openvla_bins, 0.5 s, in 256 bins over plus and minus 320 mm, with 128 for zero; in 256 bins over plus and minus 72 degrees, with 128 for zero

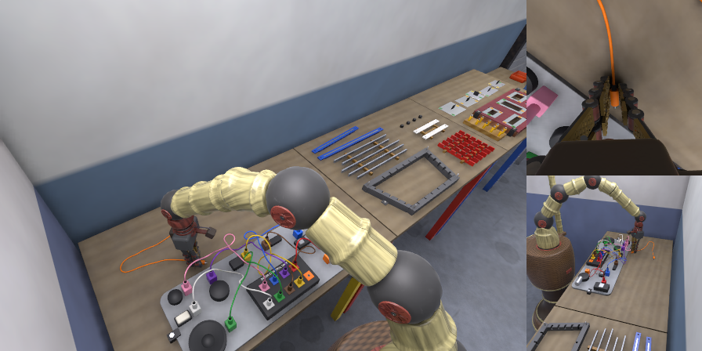R -225 280 1002, 3 72 69, 12 -69 72, 13. Base. Camera 1755, 6 -71 -70

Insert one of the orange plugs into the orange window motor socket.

130 117 118 128 128 129 22 128 128 128
